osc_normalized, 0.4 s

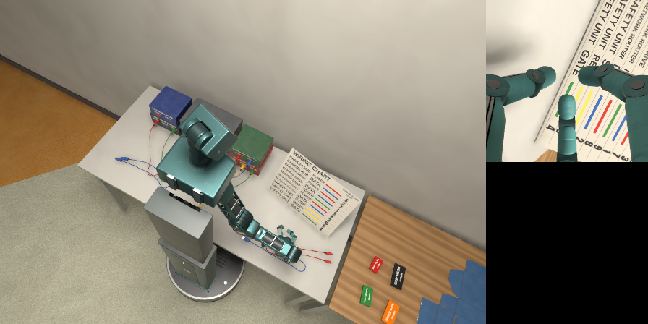R 194 -354 893, 78 21 -59, 62 -20 76, 26, tips 0 -22 152, 19 11 152, -18 11 152. Base. Camera -345 -269 2449, 44 16 -88, 47 -88 8

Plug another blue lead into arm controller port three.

[-0.212, 0.081, -0.056, 0.157, 0.164, 0.390, 0.65, 0.000, 0.000, 0.000, 0.000, 0.000, 0.000, 0.000, 0.000, 0.000, 0.000, 0.000, 0.000]
